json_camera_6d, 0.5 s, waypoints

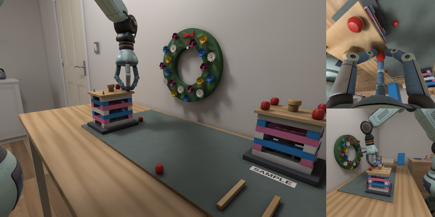R -149 -92 755, 2 100 6, 96 0 -26, 21, tips 0 -18 146, 16 10 146, -17 9 146. Base. Camera 283, 1 -97 -25
{"arm": {"position": [-0.149, -0.092, 0.755], "rotation": [0.262, -0.059, 0.963, 0.965, -0.003, -0.262], "gripper": 0.021, "thumb": [0.000, -0.018, 0.146], "index": [0.016, 0.010, 0.146], "middle": [-0.017, 0.009, 0.146]}, "base": [0.000, 0.000, 0.000]}

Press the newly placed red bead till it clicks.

{"arm": {"position": [-0.148, -0.102, 0.751], "rotation": [0.260, -0.061, 0.964, 0.965, 0.005, -0.260], "gripper": 0.020, "thumb": [0.000, -0.015, 0.146], "index": [0.015, 0.009, 0.146], "middle": [-0.014, 0.008, 0.146]}, "base": [0.000, 0.000, 0.000]}
